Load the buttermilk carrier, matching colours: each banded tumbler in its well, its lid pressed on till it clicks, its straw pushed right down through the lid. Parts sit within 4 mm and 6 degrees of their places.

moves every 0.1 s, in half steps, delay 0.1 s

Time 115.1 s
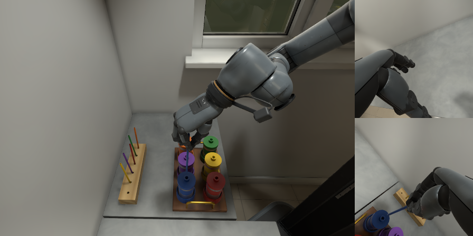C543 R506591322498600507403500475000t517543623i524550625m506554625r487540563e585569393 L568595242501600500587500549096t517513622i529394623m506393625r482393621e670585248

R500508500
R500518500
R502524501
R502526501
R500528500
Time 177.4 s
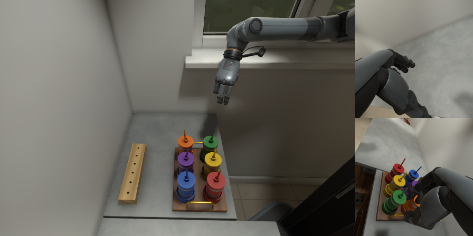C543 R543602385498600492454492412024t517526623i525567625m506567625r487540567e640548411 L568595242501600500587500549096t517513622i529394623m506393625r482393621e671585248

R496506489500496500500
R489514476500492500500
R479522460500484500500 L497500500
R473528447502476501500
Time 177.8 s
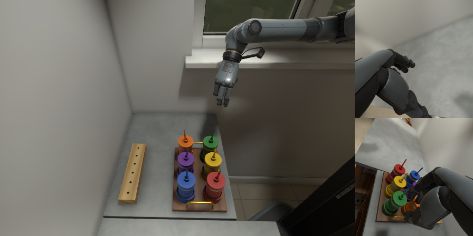C543 R542604382498600492457492410024t517526623i525567625m506567625r487540567e638549411 L568595242500600500587500549096t517513622i529394623m506393625r482393621e671585248

R470532442502472501500
R471532440502470501500
R474530440500472500500
R474528443500476500500
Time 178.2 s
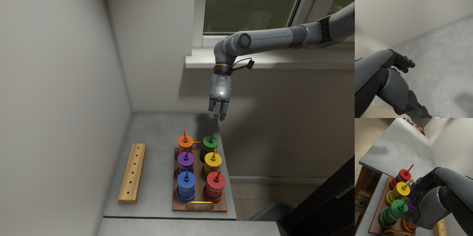C543 R536610370499600492476492403024t517526623i525567625m506567625r487540567e625553413 L568595242500600500587500549096t517513622i529394623m506393625r482393621e670585248

R479522457502482501500
R486514470502488501500
R494506485
hold
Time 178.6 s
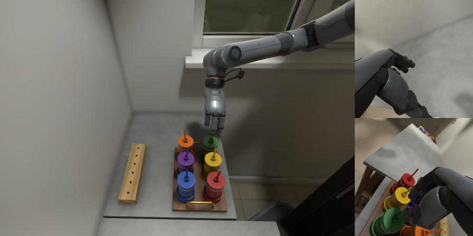C543 R531616361500600493490493401024t517526623i525567625m506567625r487540567e614556412 L568595242500600500587500549096t517513622i529394623m506393625r482393621e670585248

hold
hold
hold
R500518503t500505500i500495500m500495500
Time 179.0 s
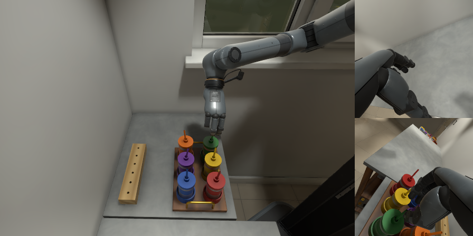C543 R531616360500600493490493401024t517526623i525567625m506567625r487540567e614556412 L568595242500600500587500549096t517513622i529394623m506393625r482393621e670585248

R501536508
R501544508497500500500i499495500m500495500
R499540507t500504500i499494500m500495500
R500524503500500500500t500503500m500495500
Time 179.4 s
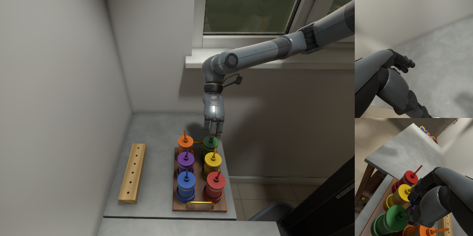C543 R531622361500600492490492401015t517531623i525563625m506563625r487540567e614558410 L568595242500600500587500549096t517513622i529394623m506393625r482393621e670585248

R500506500t500503500i499494500m500495500
Rt500504500i499494500m500495500
Ri499494500m500495500
Rt500504500m500495500
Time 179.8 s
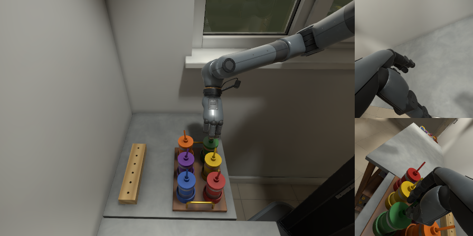C543 R531625362500600492490492401006t517534623i524556625m506557625r487540567e614559410 L568595242500600500587500549096t517513622i529394623m506393625r482393621e670585248

Rt500504500i500497499m500496500
Rt500504500
Rt500504500
R500500500t500501500i500498500r500500499
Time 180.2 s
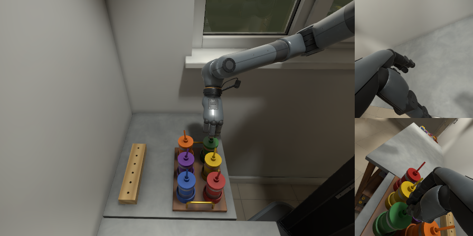C543 R531625362500600492490492401000t517538624i524552625m506552625r487540567e614559410 L568595242500600500587500549096t517513622i529394623m506393625r482393621e670585248

Rm500499499
Rt500500499r500500498
R500496503
R499492504
